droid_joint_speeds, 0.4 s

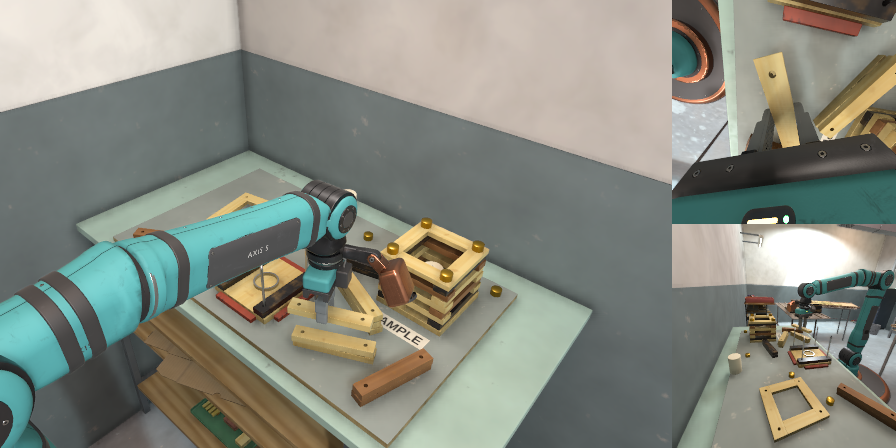R joints -10 -11 115 0 76 71, 528 80 104, 0 -1 -100, 87 49 0, 28. Base. Camera 43 -439 789, 58 59 -57, 73 -69 2

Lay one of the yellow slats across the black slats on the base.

[-0.35, 0.17, -0.38, 0.00, 0.20, 0.69, 0.79, 0.000, 0.000, 0.000]
